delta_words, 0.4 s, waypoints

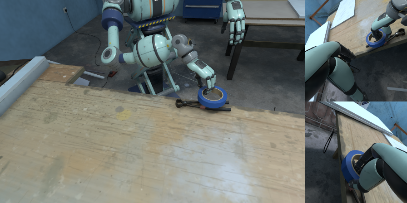R 189 479 559, 10 99 -9, 72 -13 -68, 12, tips 15 31 125, 20 61 125, 4 55 125, -12 58 121. L 310 343 750, 0 100 -1, -7 0 100, 96, tips 15 12 123, 21 -106 124, 4 -106 125, -12 -107 122. Camera 1324, -4 69 72, 100 6 0

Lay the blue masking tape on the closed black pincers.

R right 2 down 28 near 2 ccw 1 close 12t499528490i500486495m501491495r500495498 L right 1t500499500i500501500m500500500r500501500
